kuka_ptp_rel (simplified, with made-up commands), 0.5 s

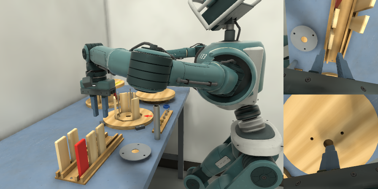R joints 98 72 -99 103 -88 88 -121, 433 -382 80, 0 0 -100, -47 -88 0, 0. L joints 115 60 -106 102 -77 93 -51, 449 303 163, 1 -1 -100, 100 -4 1, 28. Torso joints 327. Base. Camera 81 905 424, 32 -91 -28, -95 -32 -5

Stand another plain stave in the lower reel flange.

R: PTP_REL {A1 0.02, A2 -0.02, A3 0.01, A4 0.04, A5 -0.01, A6 0.03, A7 0.06}
L: PTP_REL {A1 0.16, A2 2.40, A3 -0.09, A4 0.37, A5 -1.00, A6 0.52, A7 0.25}
